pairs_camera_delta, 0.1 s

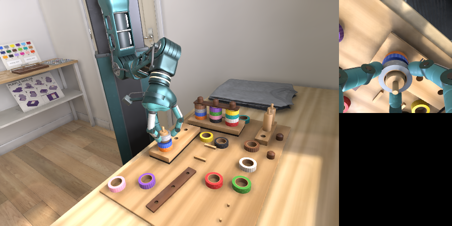R -19 62 653, 9 89 45, 48 -44 76, 40, tips 0 -28 152, 24 14 152, -25 14 152. Base. Camera 436, -10 -89 -45

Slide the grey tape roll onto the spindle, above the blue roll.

position x=+1 y=+8 z=+4 rotation rx=-0.2 ry=+0.0 rz=-0.1 grip=-15 thumb thumb_x=+0 thumb_y=+4 thumb_z=-1 index index_x=-6 index_y=-4 index_z=-2 middle middle_x=+6 middle_y=-4 middle_z=-2 | base forward=+0 left=+0 turn_left=+0.0
